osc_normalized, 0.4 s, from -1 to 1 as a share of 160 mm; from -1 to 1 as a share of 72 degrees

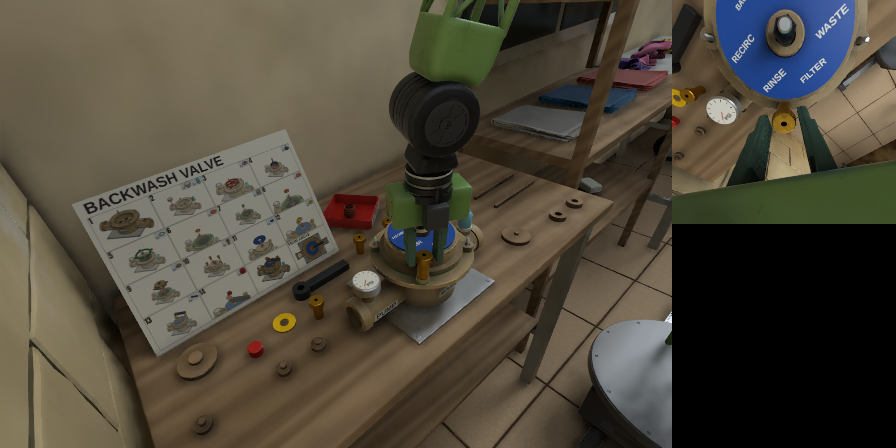R 814 131 137, 0 0 -100, -99 -15 0, 34. Base. Camera 911 567 529, 7 -82 -57, -99 -1 -11

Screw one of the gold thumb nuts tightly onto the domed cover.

[0.000, 0.000, 0.000, 0.000, -0.001, 0.497, 0.34, 0.000, 0.000, 0.000]
